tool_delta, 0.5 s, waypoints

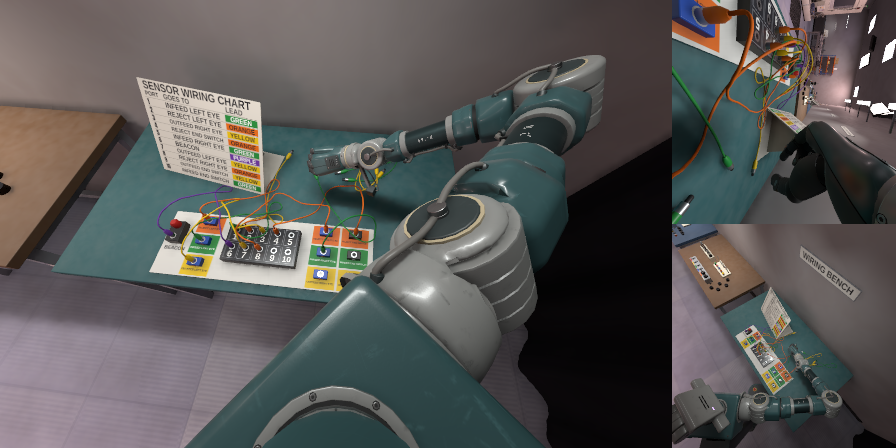R -57 562 490, -32 62 71, -91 0 -41, 11, tips 15 28 124, 15 65 125, 7 43 75, -10 40 66, -21 39 60. Base. Head -44 64. Camera 695, 0 90 44, 100 0 0

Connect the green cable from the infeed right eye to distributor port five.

R530500579504500504501t500500500i500500500m500500500r500500500l500501499 B500500500 E500500
